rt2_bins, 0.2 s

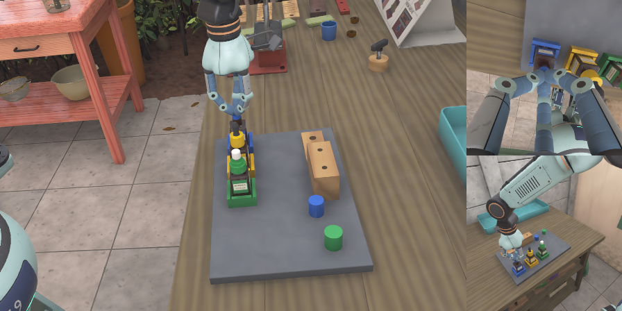R 346 408 941, 0 0 -100, -2 -100 0, 0, tips 0 -7 147, 7 4 147, -7 3 147. Camera 624 -333 1423, -30 74 -60, 95 28 -12

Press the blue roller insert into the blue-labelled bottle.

0 128 128 124 128 128 128 255 128 128 128 128 128 128 128 128 128
